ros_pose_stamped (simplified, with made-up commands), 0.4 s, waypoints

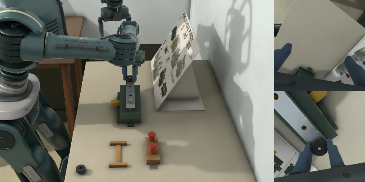R 381 116 897, 0 0 -100, -90 44 0, 30. L 323 338 992, -1 0 -100, 94 34 -1, 110. Base. Camera 356 -1261 1673, 3 85 -52, 100 -4 0
right_pose: {position: {x: 0.3810, y: 0.1164, z: 0.8969}, orientation: {x: 0.530, y: -0.848, z: 0.000, w: 0.001}}
right_gripper: {position: 0.0297}
left_pose: {position: {x: 0.3234, y: 0.3384, z: 0.9915}, orientation: {x: -0.576, y: -0.817, z: 0.004, w: 0.003}}
left_gripper: {position: 0.1096}
base: {forward: 0.0000, left: 0.0000, turn_left: 0.000}

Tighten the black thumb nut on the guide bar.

right_pose: {position: {x: 0.3817, y: 0.1171, z: 0.8969}, orientation: {x: 0.142, y: -0.990, z: 0.000, w: 0.001}}
right_gripper: {position: 0.0238}
base: {forward: -0.0001, left: 0.0000, turn_left: 0.000}
